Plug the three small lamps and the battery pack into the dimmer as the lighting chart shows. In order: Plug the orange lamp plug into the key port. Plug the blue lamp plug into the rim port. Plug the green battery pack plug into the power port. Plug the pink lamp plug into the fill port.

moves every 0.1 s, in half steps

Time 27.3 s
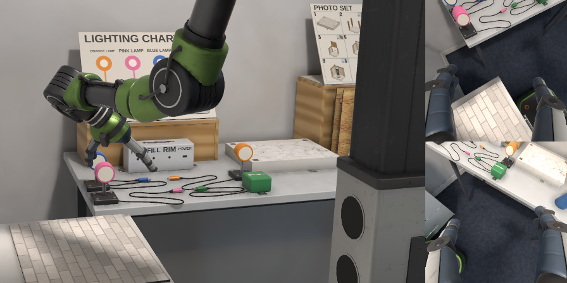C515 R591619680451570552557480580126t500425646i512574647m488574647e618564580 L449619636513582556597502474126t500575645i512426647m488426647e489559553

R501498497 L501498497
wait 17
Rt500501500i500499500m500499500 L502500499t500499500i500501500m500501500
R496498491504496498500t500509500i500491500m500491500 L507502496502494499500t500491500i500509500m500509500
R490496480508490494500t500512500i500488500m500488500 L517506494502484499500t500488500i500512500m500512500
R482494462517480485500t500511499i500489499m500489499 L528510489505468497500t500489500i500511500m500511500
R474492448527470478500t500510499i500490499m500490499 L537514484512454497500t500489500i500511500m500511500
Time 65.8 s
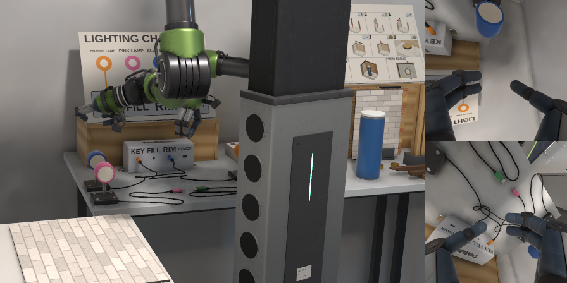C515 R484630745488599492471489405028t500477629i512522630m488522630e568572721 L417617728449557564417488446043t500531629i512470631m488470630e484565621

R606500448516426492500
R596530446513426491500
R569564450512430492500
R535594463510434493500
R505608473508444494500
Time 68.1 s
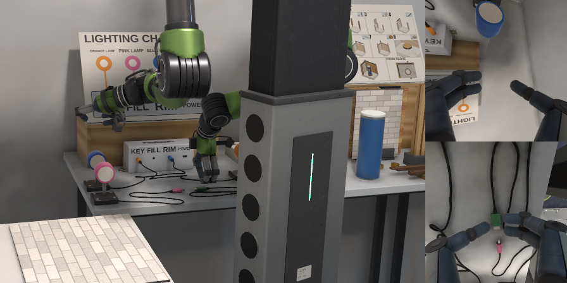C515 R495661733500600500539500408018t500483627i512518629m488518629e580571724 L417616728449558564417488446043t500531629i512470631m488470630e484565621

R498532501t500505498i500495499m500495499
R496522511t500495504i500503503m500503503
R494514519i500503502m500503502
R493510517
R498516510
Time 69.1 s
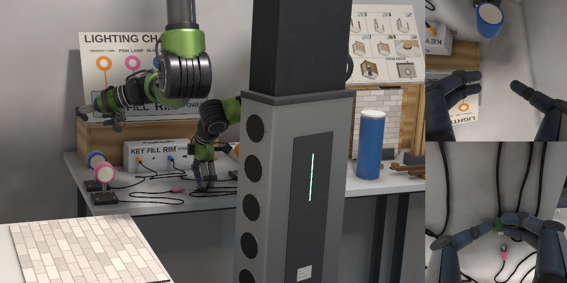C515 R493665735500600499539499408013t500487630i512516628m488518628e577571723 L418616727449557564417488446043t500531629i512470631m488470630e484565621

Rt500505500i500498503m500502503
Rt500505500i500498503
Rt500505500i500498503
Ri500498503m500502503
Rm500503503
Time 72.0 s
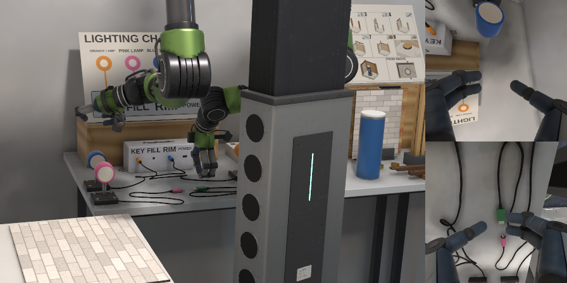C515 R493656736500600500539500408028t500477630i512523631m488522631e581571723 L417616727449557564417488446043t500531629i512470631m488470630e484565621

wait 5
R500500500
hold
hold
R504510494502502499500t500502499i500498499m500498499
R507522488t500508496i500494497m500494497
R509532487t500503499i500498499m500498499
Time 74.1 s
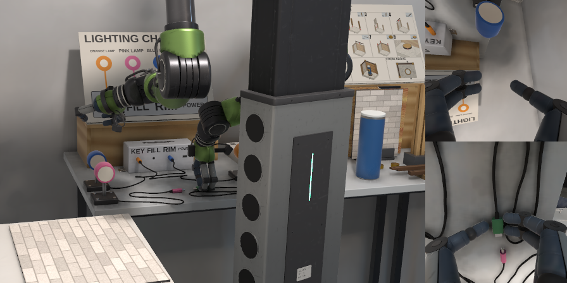C515 R494666735500600500537500407022t500480629i512519631m488519631e577571723 L417617727449557564417488446043t500531629i512470631m488470630e484565621

R495500512
R497506508
R500510504
R501510502
hold
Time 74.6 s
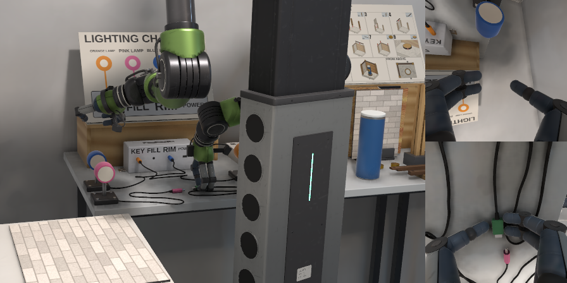C515 R493666736500600500537500407022t500480629i512519631m488519630e576571723 L417616727449557564417488446043t500531629i512470631m488470630e484565621

Rt500504500i500496500m500501501
Ri500495500
Rt500504500i500495499
Rt500504501i500495500
Rt500503498i500497498m500498500
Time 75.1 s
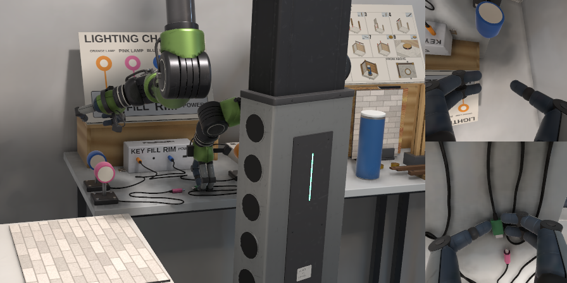C515 R493666736500600500537500407016t500485629i512515631m488520629e576571723 L417617727449557564417487446043t500531629i512470631m488470630e484565621

Rt500510494i500491495m500492498
Rt500517488i500485491m500486494
Rt500517488i500484492m500486495
Ri500484492
Rt500515490
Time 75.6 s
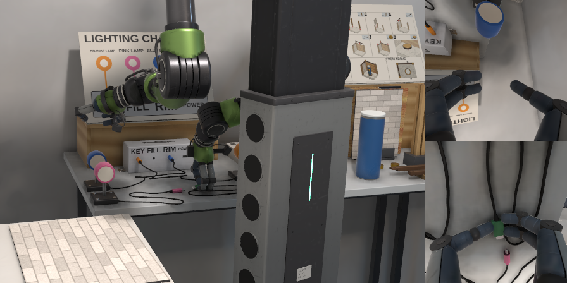C515 R493667736500600500537500407011t500488626i512515630m488518628e576571723 L417616727449557564417488446043t500531629i512470631m488470630e484565621

hold
hold
R501492502
R501478502501504502500
R500460504501518502500
R499446512499536503500t500511494i500486493m500489496
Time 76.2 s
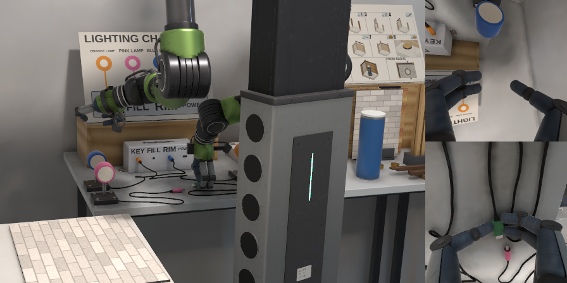C515 R493664736500600500534500406011t500488626i512515631m488518629e577571723 L417617728449558564417488446043t500531629i512470631m488470630e484565621

R493448530498560505500t500509495i500488494m500491496
R488460548498576505500
R483474560498586505500t500512493i500486493m500490495
R484484563496590506500t500513491i500485491m500488494
R482490564496592506500t500515490i500484490m500487493
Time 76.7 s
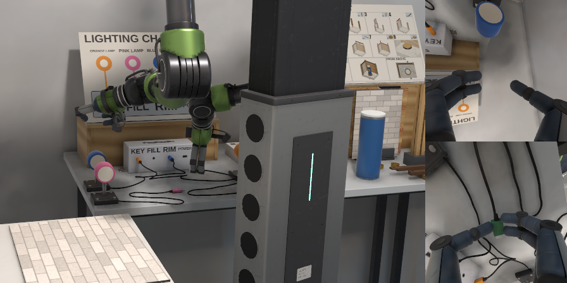C515 R490656746495600499483498401011t500488626i512515631m488517630e571572721 L417617727449557564417488446043t500531629i512470631m488470630e484565621

R484492563494594505500
R484492563494594505500
R486490563492592506500i500484491
R485492565491592504500
R484492568491590504500
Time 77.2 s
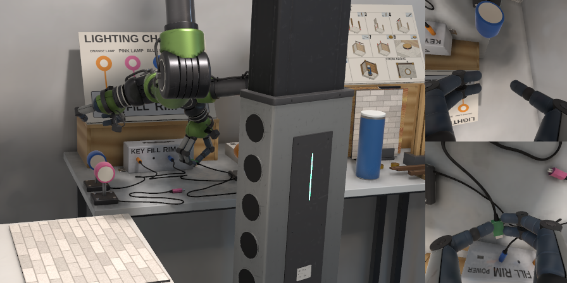C515 R487655759490599499425491434011t500488626i512515631m488517629e558572723 L417617728449558564417488446043t500531629i512470631m488470630e484565621

R482500567491580504500t500511493i500486492m500490495
R482510562493566504500t500509495i500488494m500491496
R485514547495544503500
R491514531498524501500t500510495
R497510517
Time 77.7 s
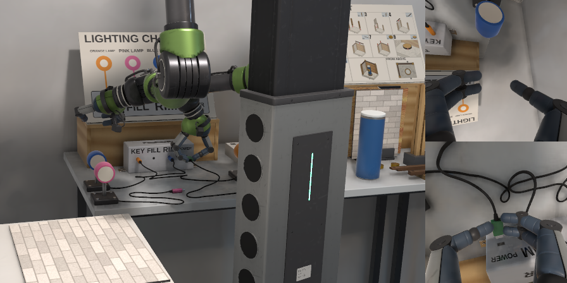C515 R483656771487599499405487473012t500488626i512515631m488517629e547571730 L417617728449558564417488446043t500531629i512470631m488470630e484565621

R498506510
R500504504500500500500
hold
hold
hold
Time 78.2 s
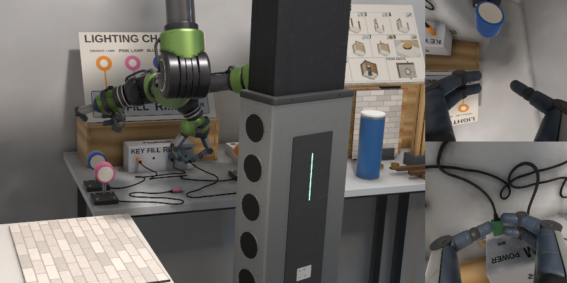C515 R483657772487599499404487474012t500488627i512515631m488517629e545570731 L417617728449558564417488446043t500531629i512470631m488470630e484565621

hold
R501496502501498502500
R500496504500496504500
R498496505501494506500
R497496508501494506500
R496498511
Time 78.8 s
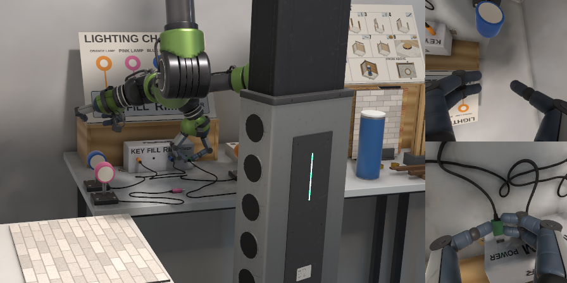C515 R482657773484599499405484472012t500488627i512515631m488517629e546571731 L417617728449558564417488446043t500531629i512470631m488470630e484565621

R497498513
R496498515
R495498516
R494498519
R493498521t500512493i500487493
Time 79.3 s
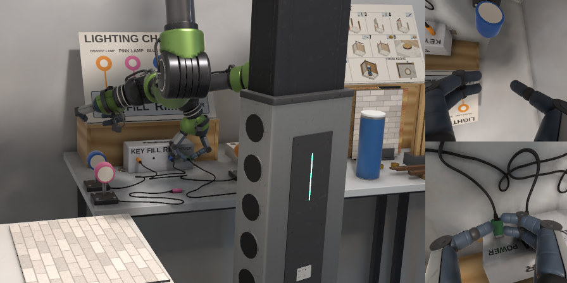C515 R481657776484599498406484471012t500488627i512515631m488517629e544570732 L417617727449558564417488446043t500531629i512470631m488470630e484565621

R491498527t500513491i500486492m500490495
R491498527t500515489i500484491m500488494
R492498524m500487494
Rt500515491
R496498511t500514491
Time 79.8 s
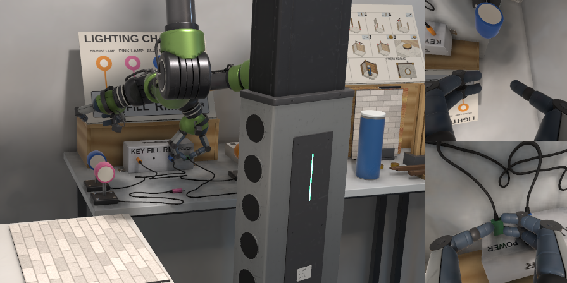C515 R481657777484599499406484469011t500488626i512516631m488517629e543570733 L417616727449557564417488445043t500531629i512470631m488470630e484565621

R499498503
R501498497
R502498495
hold
hold
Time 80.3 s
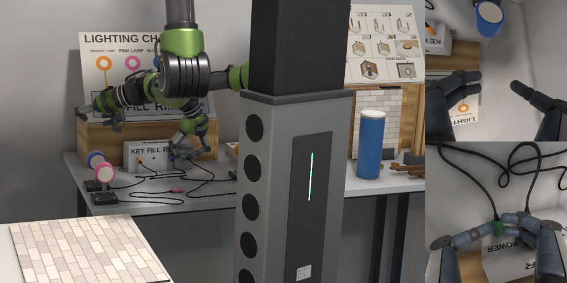C515 R481657777483599499406484470011t500488626i512515631m488517629e544570732 L417617728449558564417488446043t500531629i512470631m488470630e484565621

hold
hold
hold
Rt500508496i500491496m500493497
Rt500500501i500499500m500499500
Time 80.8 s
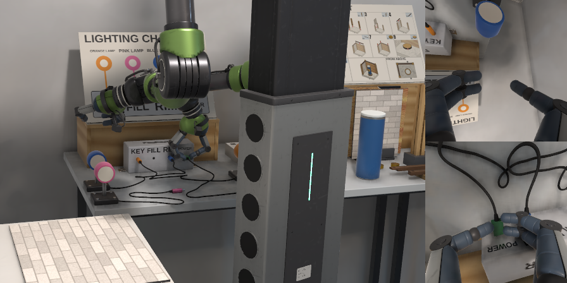C515 R480657777483599499406484470012t500488626i512516631m488517630e544570732 L417617728449558564417488446043t500531629i512470631m488470630e484565621

Rt500499500i500501500m500501500
Rt500498499i500502499m500503500
Rt500497499i500503499m500504500
hold
hold
hold
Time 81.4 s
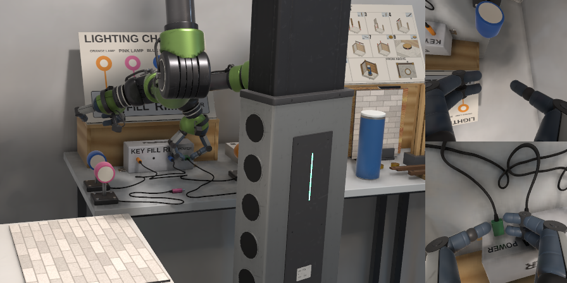C515 R481657777483599499406484471020t500484626i512519631m488522630e544570732 L417617728449558564417488446043t500531629i512470631m488470630e484565621

R501496497m500501499
R504488494
R507474488501502502500
R514458480502506504500t500499500i500502500m500499500
R523444469504512507500t500497503i500499499m500501501
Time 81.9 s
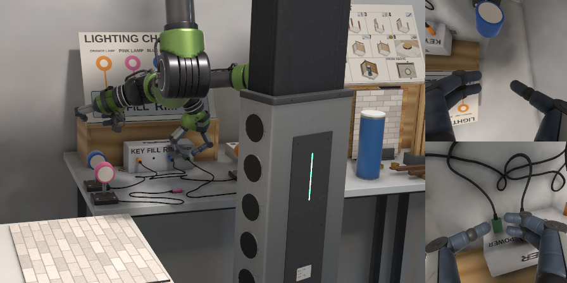C515 R482652775482598500405483472021t500483626i512520631m488522629e547571731 L417617728449558564417488446043t500531629i512470631m488470630e484565621

R536436460507518514500t500499502i500496499m500499501
R548430452509522522500t500497503i500499500m500498501
R559426447510528529500t500501500i500498499m500498500
R567422441510534535500t500499501i500501500m500497500
R574420437509538540500
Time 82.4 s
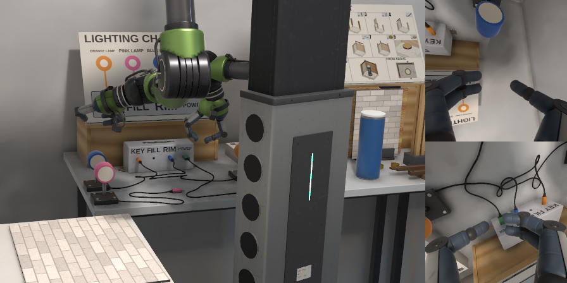C515 R492637765466593511406467489021t500481629i512518630m488520630e568572719 L417617728449557564417488446043t500531629i512470631m488470630e484565621

R578418433504542545500
R578416428499544547500t500499500
R575416421489546546500
R570420412478546542500
R555432404465544533500
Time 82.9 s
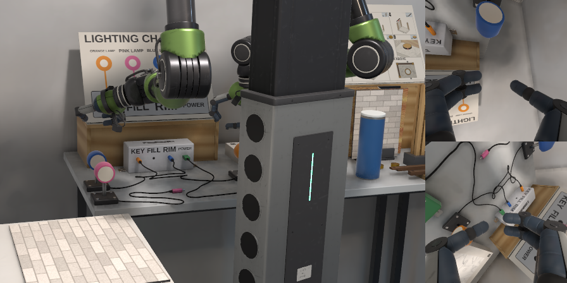C515 R507620749444580521422440520022t500480629i512519630m488519630e599563704 L417616727449557564417487446043t500531629i512470631m488470630e484565621

R533452395454540525500
R501482397446536513500
R466518408442536500500
R435550427444538485500
R415570446451540473500
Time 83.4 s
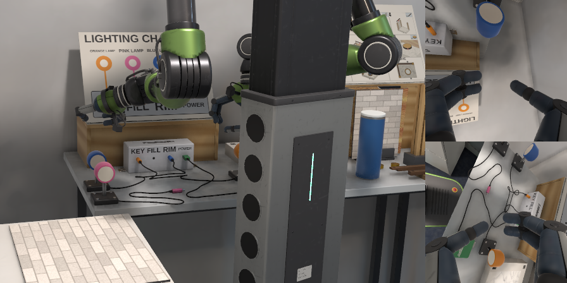C515 R503620730446584508436453561022t500480629i512519630m488519630e605560706 L418616727449557564417487446043t500531629i512470631m488470630e484565621

R406580463459540462500
R403584474466542454500
R404584485475540450500
R409582487482538449500
R416578492488534452500
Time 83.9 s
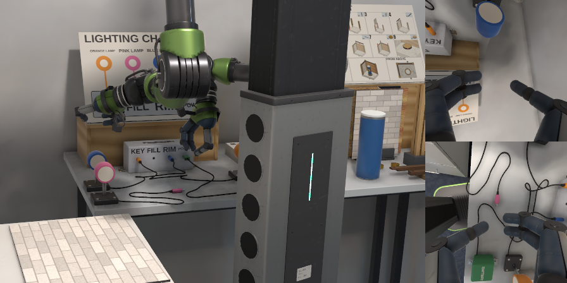C515 R485639725478597501448487585022t500480629i512519630m488519630e575572719 L417617728449558564417487445043t500531629i512470631m488470630e484565621

R425574492490530458500
R437568495495524467500
R454562496497520475500
R472554498499514485500
R491542500500510491500
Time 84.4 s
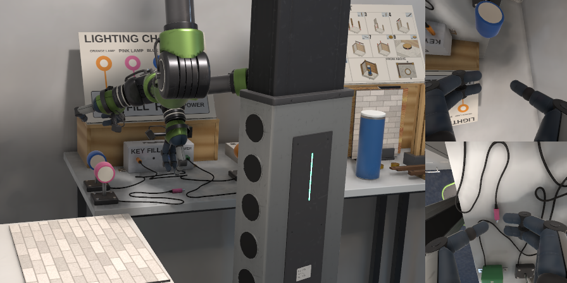C515 R474653724499600500461500592022t500480629i512519630m488519630e549572725 L417617728449558564417488446043t500531629i512470631m488470630e484565621

R503530501
R505518502500502500500
R505510502
R504504500
hold
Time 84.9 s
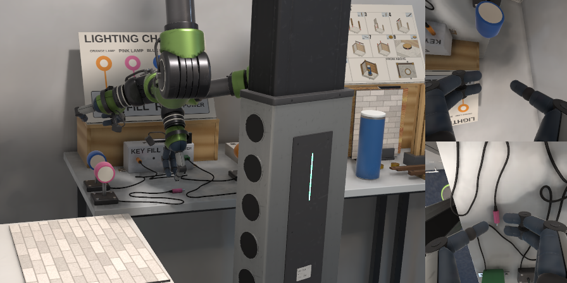C515 R474656725500600500462500593022t500480629i512519630m488519630e547571725 L417617728449558564417488446043t500531629i512470631m488470630e484565621

hold
R502500499
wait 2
R503512501
R503524501
R503534501
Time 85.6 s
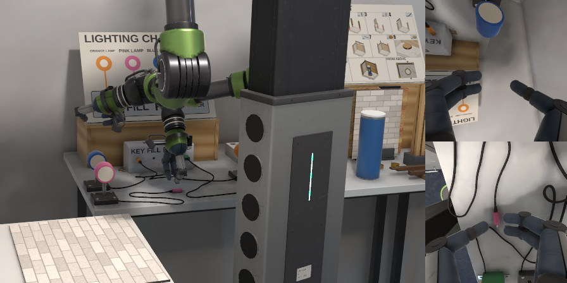C515 R475659725500600500462500593022t500480629i512519630m488519630e547571725 L417617728449558564417488446043t500531629i512470631m488470630e484565621

R501536502
R501536502
R503534501
R502528499
R504522498
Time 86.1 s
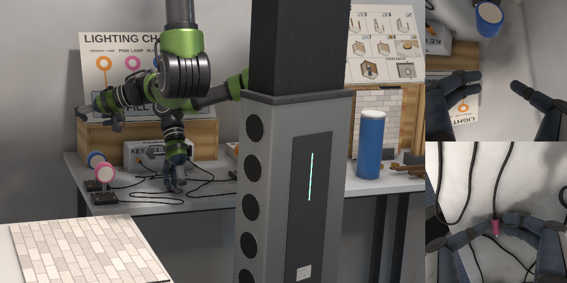C515 R475666725500600500462500593022t500480629i512519630m488519630e543570726 L417617728449558564417488446043t500531629i512470631m488470630e484565621

R502514499
hold
hold
Rt500503501i500496500m500496500
Ri500495500
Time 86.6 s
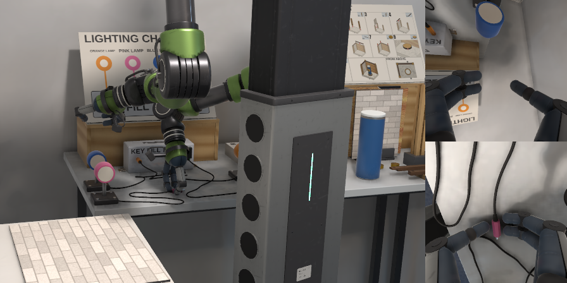C515 R475667725500600500462500593018t500482628i512517630m488517630e543570726 L417617727449557564417488446043t500531629i512470631m488470630e484565621

Rt500503501i500495500m500495500
Rt500503501i500495500m500495500
Rt500503501i500495500m500496500
Rt500503501i500495500m500495500
Rt500498501i500495500m500501500
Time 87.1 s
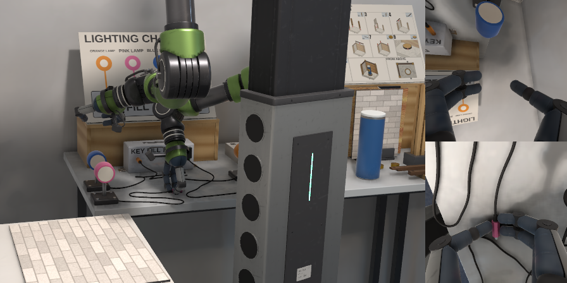C515 R475667725500600500462500593008t500486628i512511631m488512631e543570726 L417617727449557564417488446043t500531629i512470631m488470630e484565621

Rt500505497i500496497m500496497
Rt500512492i500491494m500490494
Rt500518488i500488492m500486492
hold
Ri500487493
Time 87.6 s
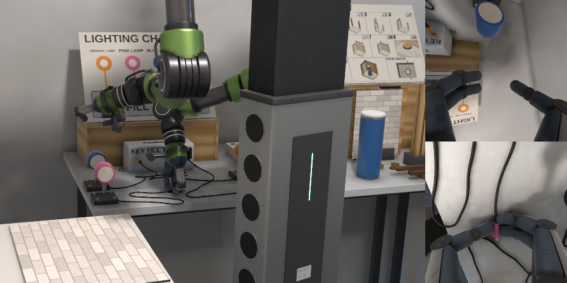C515 R475667725500600500462500593004t500489626i512509629m488511629e543570726 L417617728449558564417488446043t500531629i512470631m488470630e484565621

Rm500486493
Rt500514491i500487492
hold
hold
R502492499
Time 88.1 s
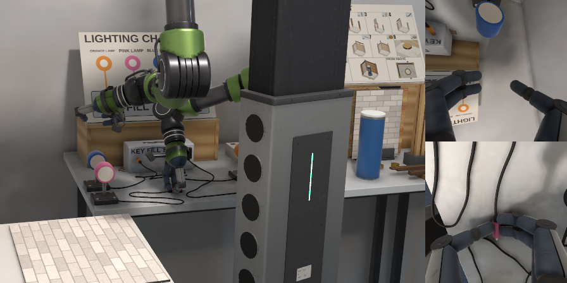C515 R475667725500600500462500593004t500489626i512509630m488511630e543570726 L417617728449558564417488446043t500531629i512470631m488470630e484565621

R502480499500498500500
R499458503500486504500
R496444511499470507500
R491446531502448513500
R484458550503430516500
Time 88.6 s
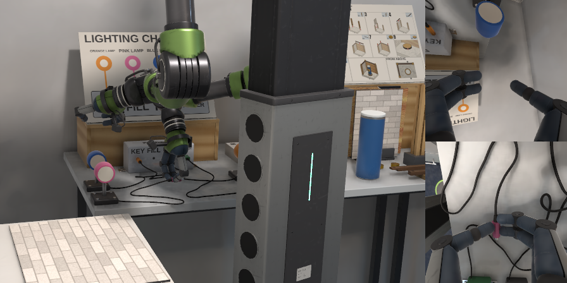C515 R473658728495600500445497583004t500489626i512509630m488511630e545571726 L417617727449557564417488446043t500531629i512470631m488470630e484565621

R478472564506418517500
R475482568509412513500
R475488568510410511500
R474490566512408507500
R476490565511408504500
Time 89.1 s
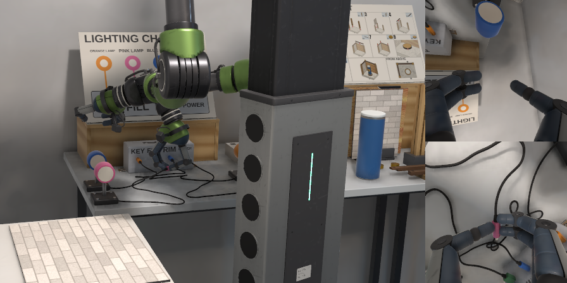C515 R468655742485599499407487534004t500489626i512509630m488511630e539569728 L417617728449558564417488446043t500531629i512470631m488470630e484565621

R474490566511408499500
R473490571509410496500
R472492574508412494500
R471502572506424495500
R474514564505438496500
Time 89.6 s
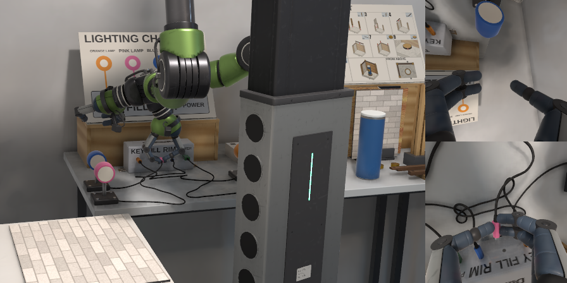C515 R461654757490599495404489473004t500489626i512509630m488511630e529566732 L417617728449558564417488446043t500531629i512470631m488470630e484565621

R483516546503460496500
R489512528
R495508513
hold
R501504502
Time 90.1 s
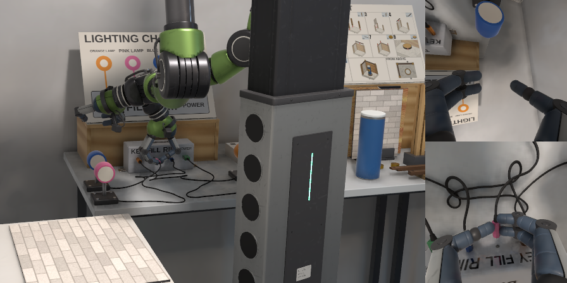C515 R459657762492600495409490461004t500489626i512509630m488511630e523563735 L417617728449558564417488446043t500531629i512470631m488470630e484565621

hold
hold
hold
R497498508501500502500
R495496516
R492496520
